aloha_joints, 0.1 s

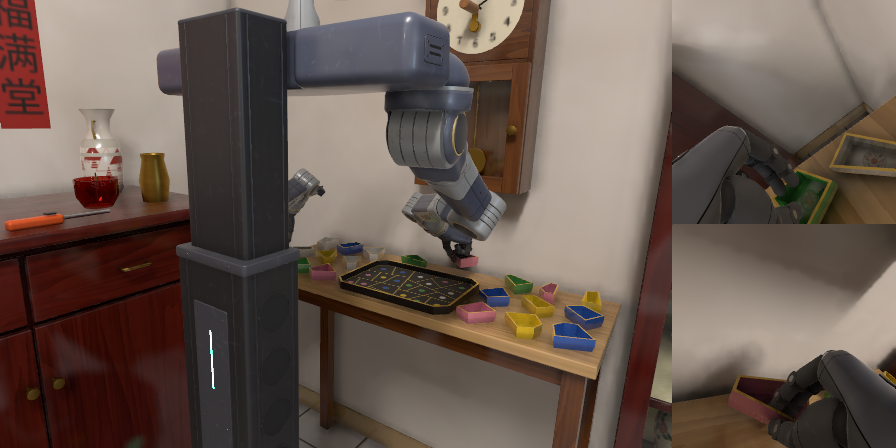R joints -6 58 -71 44 2 -71 108, 681 -24 59, 32 5 -94, 73 -65 22, 0, tips 15 40 124, 24 55 125, 7 54 126, -10 40 60, -21 40 55. L joints 55 30 -46 86 -15 -99 74, 448 468 67, 0 0 -100, -1 -100 0, 12, tips 15 -33 124, 24 -60 126, 6 -60 125, -10 -40 66, -21 -39 60. Torso joints 597. Base. Camera -550 -532 452, 77 60 -22, 62 -79 1
[0.956, 0.521, -0.802, 1.509, -0.268, -1.733, 1.299, 0.13, 0.015, -0.033, 0.124, 0.024, -0.060, 0.126, 0.006, -0.060, 0.125, -0.010, -0.040, 0.066, -0.021, -0.039, 0.060, -0.101, 1.018, -1.246, 0.767, 0.040, -1.244, 1.880, 0.00, 0.015, 0.040, 0.124, 0.024, 0.055, 0.125, 0.007, 0.054, 0.126, -0.010, 0.040, 0.060, -0.021, 0.040, 0.055, 0.597, 0.000, 0.000, 0.000]

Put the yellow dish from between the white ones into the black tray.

[0.890, 0.569, -0.839, 1.468, -0.188, -1.624, 1.184, 0.13, 0.015, -0.033, 0.124, 0.023, -0.060, 0.126, 0.007, -0.061, 0.125, -0.010, -0.041, 0.066, -0.021, -0.039, 0.060, 0.017, 0.989, -1.289, 0.965, 0.043, -1.225, 1.770, 0.00, 0.016, 0.055, 0.119, 0.022, 0.048, 0.122, 0.006, 0.047, 0.122, -0.010, 0.040, 0.058, -0.021, 0.040, 0.053, 0.597, 0.000, 0.000, 0.000]
